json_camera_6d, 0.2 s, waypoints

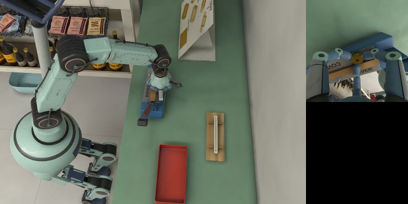R 37 -42 1514, 4 54 84, -87 43 -24, 30, tips 0 -24 132, 20 12 132, -20 11 132. Base. Camera 1334, -4 -54 -84
{"arm": {"position": [0.037, -0.042, 1.514], "rotation": [0.491, 0.721, -0.489, -0.871, 0.429, -0.241], "gripper": 0.030, "thumb": [0.000, -0.024, 0.132], "index": [0.020, 0.012, 0.132], "middle": [-0.020, 0.011, 0.132]}, "base": [0.000, 0.000, 0.000]}

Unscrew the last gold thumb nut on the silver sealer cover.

{"arm": {"position": [0.037, -0.042, 1.513], "rotation": [0.493, 0.719, -0.489, -0.869, 0.431, -0.243], "gripper": 0.025, "thumb": [0.000, -0.019, 0.132], "index": [0.016, 0.010, 0.132], "middle": [-0.016, 0.009, 0.132]}, "base": [0.000, 0.000, 0.000]}
